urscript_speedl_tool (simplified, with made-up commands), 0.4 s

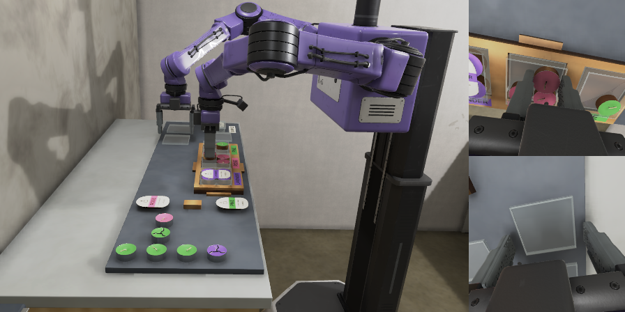R -177 404 1282, 0 100 0, -100 0 -4, 94. L -53 394 1069, 0 100 0, -4 0 100, 35. Base. Camera 454, 2 36 93, 100 -4 0

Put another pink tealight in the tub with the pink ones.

right: speedl(in_tool([0.000, 0.000, 0.000, 0.00, 0.00, 0.00]), a=5)
right: rq_move(0)
left: speedl(in_tool([0.001, 0.006, 0.002, 0.00, 0.00, 0.00]), a=5)
left: rq_move(118)
set_base([0.000, 0.000, 0.000])
